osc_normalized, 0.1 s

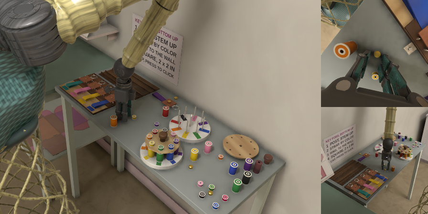R 531 -96 20, 0 -1 -100, 94 35 -1, 32. Base. Camera -363 -900 905, 68 46 -57, 60 -79 7

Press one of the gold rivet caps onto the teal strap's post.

[0.000, 0.000, 0.000, 0.000, 0.000, 0.000, 0.81, 0.000, 0.000, 0.000]
